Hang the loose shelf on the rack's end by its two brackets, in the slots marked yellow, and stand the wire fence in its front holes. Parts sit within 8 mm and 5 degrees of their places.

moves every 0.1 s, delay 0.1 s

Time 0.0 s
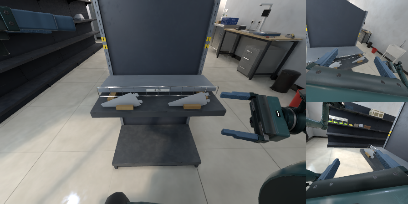C536 R553559316405508530525462589110e613595237 L457507321560513579580490441110e378556255 E485537

hold
R500497500 L500497500
R500490500e500491500 L500490500e500491500
R500482500e500482500 L500482500e500482500
R500476500e501477501 L500476500e500477501
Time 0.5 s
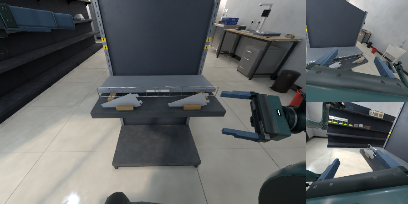C536 R553558316405507530525462589110e614595237 L457506321560513579580490441110e379555255 E485537

R500476500e501478502 L500476500e500477502
R500477500e501479501 L500477500e500478501
R500481500e500480499 L500481500e500480499
R500487500e497482496 L500487500e499485496
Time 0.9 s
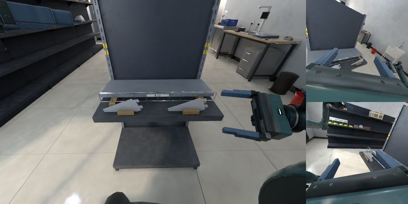C536 R553557316405508530525462589110e614595238 L457505321560513579580490441110e379555256 E485537

hold
hold
hold
hold
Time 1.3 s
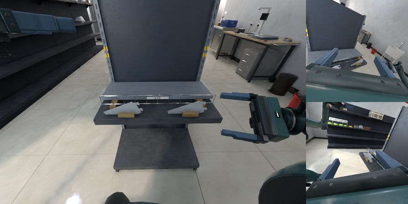C536 R553559316405508530525462589110e613595237 L457508321560513579580490441110e378556255 E485537

hold
B502500498
B511498492
B525495483
B539491473
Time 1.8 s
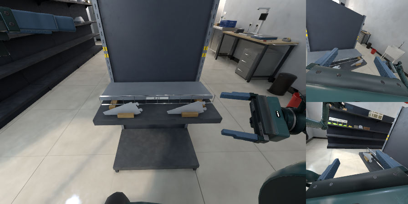C536 R553559316405507530525462589110e613595237 L457507321560513579580491441110e378556256 E485537

B550489465
B557487460
B558486458
B556487460
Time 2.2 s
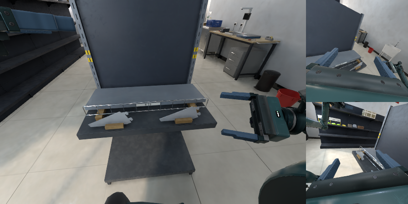C536 R553559316405507530525462589110e613595238 L457507321560513579580490441110e379556260 E485537

B550489465
B540491471
B527494480
B512497490
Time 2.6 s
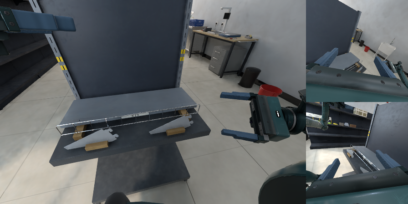C537 R553559316405508530525462589110e613595236 L457507321560513579580490441110e379556254 E485537

hold
hold
hold
hold
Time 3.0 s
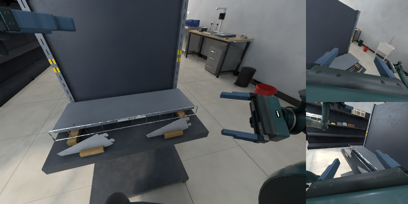C536 R553559316405507530525462589110e613595237 L457507321560513579580491441110e378556255 E485537

hold
hold
E505499
E524496
E547492
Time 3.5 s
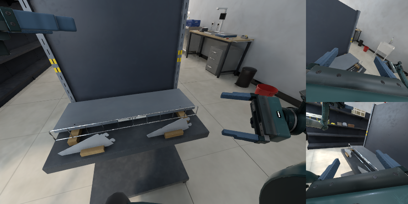C536 R553559316405507530525462589110e613595236 L457507321560513579580490441110e378556255 E485537

E560490
E551491
hold
hold
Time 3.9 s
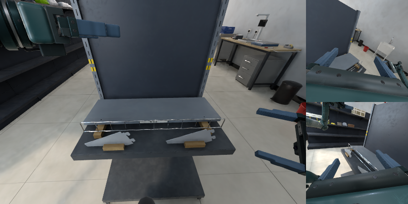C534 R570560303413507549543462582110e612596213 L477508329575513565566490426110e387556280 E497535

hold
hold
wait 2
R499500501500500500495 L500500500500500500495
R496501507499502500500 L500502501
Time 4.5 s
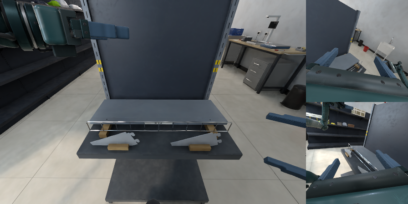C534 R573560300416507553547462580110e612596208 L482508330578513561563490423110e389557285 E500534

R491502515497504500493 L499506501500501501493
R483504527495506500500 L498511502500502502500
R476505537494509500494 L498514503500503502494
R471507544492511500500 L498516504499504502500
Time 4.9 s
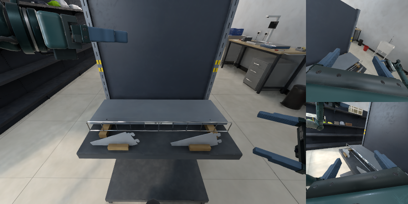C534 R571561305418509556550465579099e615594211 L481510330578514561562491422099e388558284 E500534

R471508545491512500494 L497517504499504503494
R474507540493511500500 L497516503500503503500
R478506534494510500500e526459538 L498514503500503502500
R481506531494509500493e517467541 L498512502500503501493
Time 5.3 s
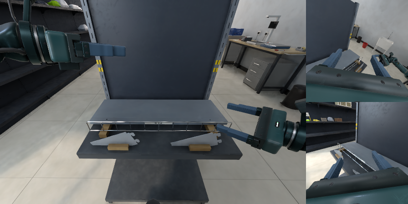C534 R557564325428517567563474573087e629579225 L480518332581517556558493419087e387562281 E500534

R484506528495508500500 L498511502500503501500
R486506525495507500500 L498511502500502502500
R485505524495507501500e478540535 L498510502499502502500
R483505526495508501494e469546539 L498511502499502502494
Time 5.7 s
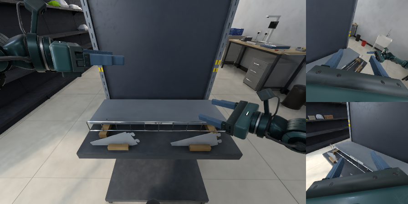C534 R550566337436522574571479568080e632573241 L480522332583519553554494416080e386565279 E500534

R478508534493510500500e460543550 L497515503500503502500
R472510542492512499493 L496519504500504503493
R469511545491513500500 L496521505499505503500
R468511544490514500493 L496521504499505503493
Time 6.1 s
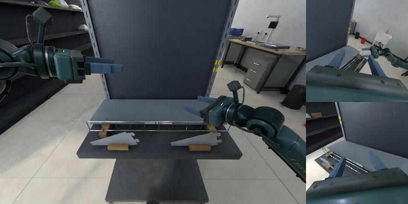C534 R541570351447529580580486558067e615591262 L478528334584522549551496414067e385567277 E500534

R469512543490514500500 L495522503500505503500
R469513543490515500493 L494523504500504504493
R468515542489515500500 L494523504499504504500
R467515540489515500496e452483537 L494523504499505504496
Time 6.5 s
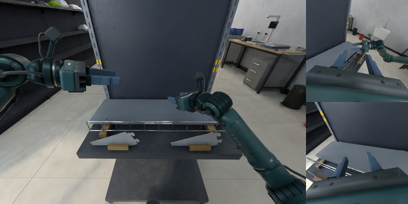C534 R527575370464541584590494542053e591596283 L476538335586527543545497411053e385571274 E500534

R469515537489516500500e470466538 L494523504500505503500
R476514533491517500500e481457536 L494523504500505503500
R491512524493517500500e491459528 L494523503499505504500
R506511516495518501500e498467518 L494522503499505504500
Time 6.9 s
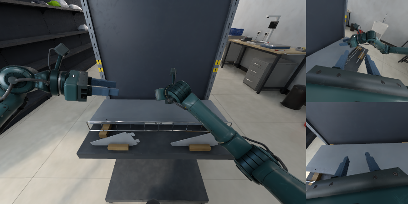C534 R515580384481553583597498524049e576584299 L474547337588530537539499408049e385574271 E500534

R520510508498519501500e506474511 L494520503499504503500
R526509502500520500497e509478507 L494519503500504503497
R527507498500519500500e508481506 L494519503500504503500
R527507496500519500500e505484505 L494520503499504503500
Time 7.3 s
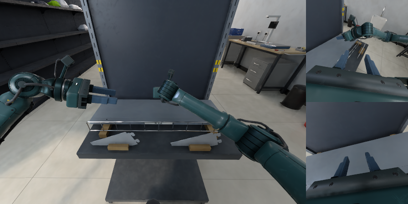C534 R519585390506557582600500493047e577572304 L471557339588536530532500405046e385577270 E500534

R526508493499520500500e502489503 L494520503499504503500
R525507491499520500500e499491503 L494519503500504503500
R524507489500519500500e499491503 L493520503500504503500
R523507487500519500497e501488503 L493520503499504503497
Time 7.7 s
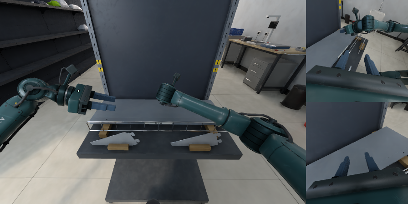C534 R531588387529557577594500465046e578566306 L468565340589540524526500403046e386578269 E500534

R523508485500519500500e500486504 L493520503499505503500
R522507484500520500500e498486504 L492520503500504503500
R521507482500520499500e497486504 L492520503500504503500
R518507480499519499500e495487504 L492519503499504503500
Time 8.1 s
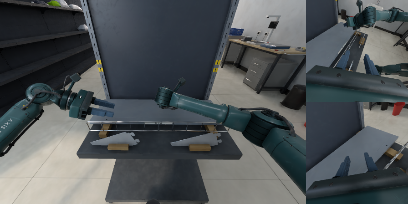C534 R540591381550557566580500440043e578561307 L465574341588543518520501402043e387580269 E500534

R517507478499519500500e497487503 L492519503499504503500
R515506477500520500497e495487503 L492519503500504504497
R514507476500520500500e494490503 L492520503500504504500
R512507475500519500500e494487503 L492519504500504503500
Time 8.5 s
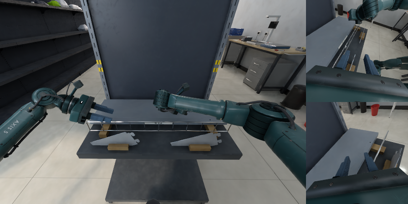C534 R548594372567556549559500420041e577555309 L462582342587548512514501401042e388581270 E500534

R510507473500519500500e492477504 L491519504499504503500
R508507472500520500500e489471504 L491519503499504503500
R506506472500520500500e487473504 L491520503499504503500
R505507471499520500497e486477502 L491520503500504503500e502499502
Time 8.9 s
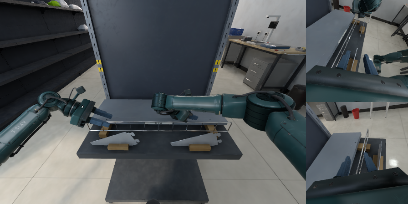C534 R552597361578556529534500406040e573547310 L458590344585552507508500400040e389582271 E500534

R502509471499519501500e486483501 L491520503500504503497e504502504
R500512474500517500500e486490501 L492523503499504503500
R499520480500513500500e486497501 L494528503500503502500
R499527486500509500500e485502501 L496533501500502502500
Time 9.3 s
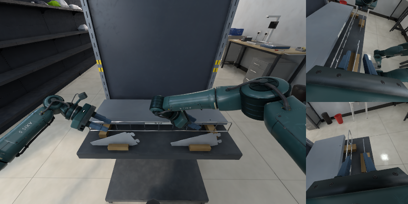C534 R553601349583556507508500400037e568539311 L454599345584555501501500400037e391583273 E500534

R500526493500505501500e488504501 L498529500
R500519498 L500520500
R500510500 L500510500
hold
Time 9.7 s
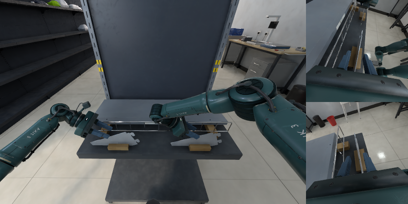C534 R554610345583556500499501400037e563541311 L453610346583556500500500400037e393586272 E500534

hold
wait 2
R501503500500500500493 L501503500500500500493
R503507500500500500485 L503506500500500500485
R506513499 L506512499
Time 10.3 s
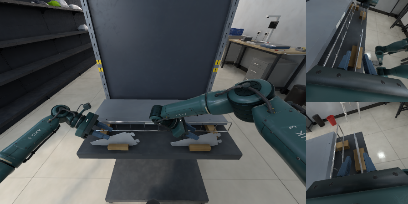C534 R553612345583556500499500400035e563542311 L453612346583556500500500400033e393587272 E500534

R509517498500500500494 L508515499500500500496
R510518498 L510518499
R509518498 L509517498
R507514499 L507513498
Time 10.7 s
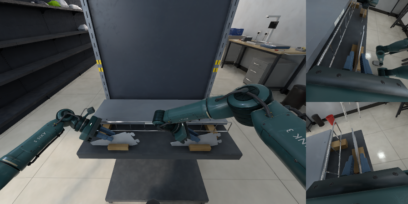C534 R556617344583556500499500400020e564545311 L456617345583556500500500400020e395589272 E500534

R505509499 L504508499
L502504500
hold
hold
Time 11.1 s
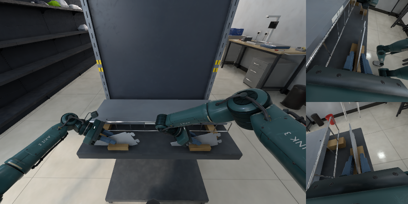C534 R559623344583556500499500400020e565548311 L458622345583556500499500400020e397591272 E500534

R500500500500500500480 L500500500500500500480
R500500500
hold
hold
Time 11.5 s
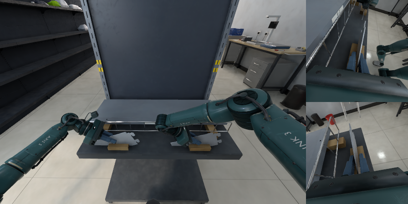C534 R559623344583556500499500400011e565548311 L459622345583556500499500400005e397591272 E500534

hold
hold
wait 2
R500496500 L500496501
R500490500 L500491501
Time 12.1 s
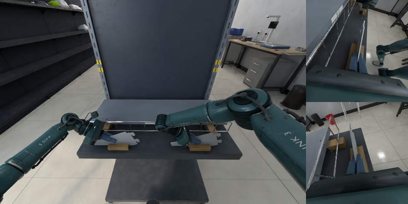C534 R559623344583556500499500400002e565548311 L459622345583556499499500400002e397591272 E500534

R500479500 L500480501
R500469500 L500469501
R500458500 L500458501
R500452500 L500452501
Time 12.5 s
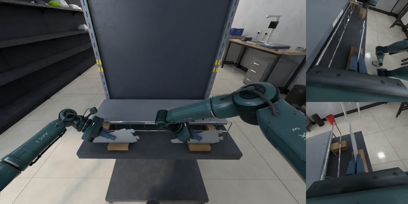C534 R559617344583556500499500400002e567542311 L459617345582557499499500400002e395588272 E500534

R503451502499498500500 L499449503500498500500
R507454507499495500500e508464493 L497453506499495500500
R515463513498491501500e510464491 L495463513498491501500
R521472519497487502500e517470489 L493473519497487502500
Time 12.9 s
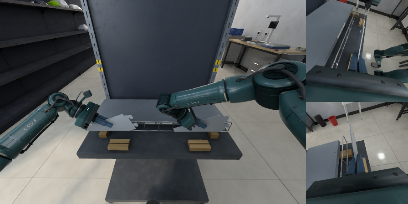C534 R560595345582557502503500400002e572528309 L458595346582557502503499400002e392581275 E500534

R525479523496484503500e524478488 L491479523497484503500
R525482525496482503500e529487488 L489481524497482503500
R524483524497482503500 L486482524497481503500
R523483524497482503500 L485482524497481503500
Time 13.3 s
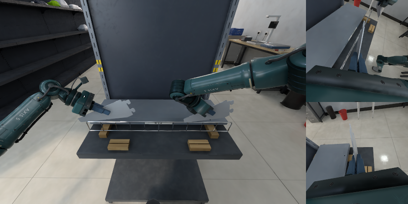C534 R570585355577561517526495404002e581518304 L454585355577561518526495403002e391576278 E500534

R521482523497482503500 L483483522497482503500
R519483521496482504500 L482483521496482504500
R518483520496482504500e529498483 L480483520496482504500
R517482519497482503500 L479482518497482503500
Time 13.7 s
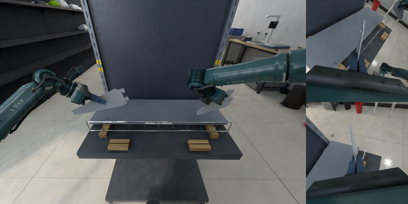C534 R579578365567566534551492414002e594514297 L447578365566567534551492415002e390571280 E500534

R516482518497482503500 L478482517497482503500
R514482516497482504500 L477482515497482503500
R513483514497482504500 L476483514496482504500
R513482513497481503500 L475483512496482504500
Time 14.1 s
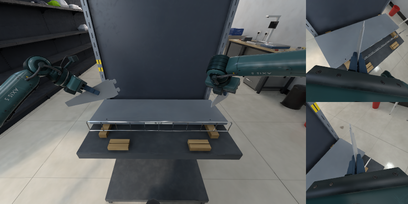C534 R586571372552572546572491432002e604514290 L438571373552572546573492432002e389564283 E500534

R512482512497481503500 L475482510497482504500
R511482510497482504500 L474482509497481503500
R510481508496482504500 L473481507497482503500
R509482506496482503500 L473482506497482504500
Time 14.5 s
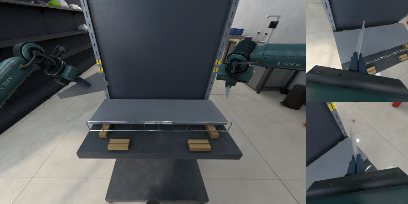C534 R592564378534577554589493454002e612515284 L427564378533577554589493455002e389558285 E500534

R510481504497482503500 L472481504497482504500
R510481502497482503500 L473481502496482504500
R509481501497482503500 L474481500497483503500
R508483500497484503500 L476483499497484503500
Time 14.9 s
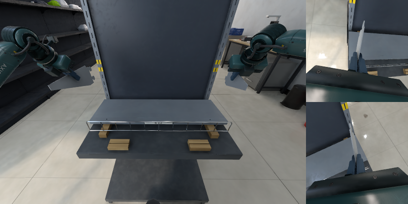C534 R596557380517581556597496477002e617517279 L416557380516581556597496478002e390551288 E500534

R506487499498488502500 L481487498498488503500
R504491499499492501500 L489491498499492502500
R502495499500496501500 L495495499
hold
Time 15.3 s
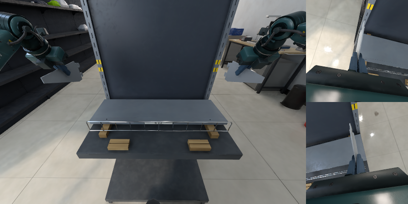C534 R599551380501584555600499499002e618518278 L407550379500584555600500500002e391547289 E500534

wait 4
L500499499
hold
hold
R500499499500500500500
B508498500
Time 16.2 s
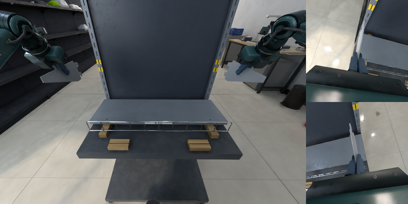C534 R599550380500584555600500500002e618518278 L407550379500584555600500500002e391546289 E500534

B523495500
B539492499
B549489499
L500500501 B552488499
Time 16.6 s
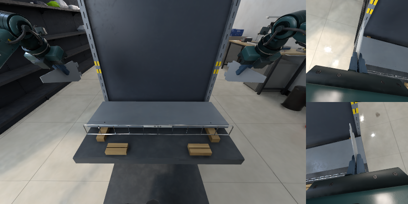C534 R599550380500584555600500500002e618518279 L407550379500584555600500500002e391547289 E500534

B549489499
B539492499
B525495499
hold
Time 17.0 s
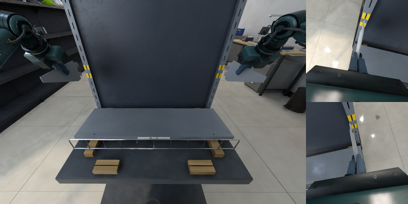C534 R599551379500584554600500500002e618518278 L406550379500584554600500500002e391546288 E500534

hold
hold
hold
hold
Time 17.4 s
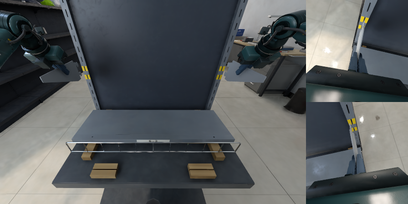C534 R599550380500584555600500500002e618518278 L406550379500584555600500500002e391546289 E500534

hold
hold
R500501501 L500501501
R501505504 L501504504
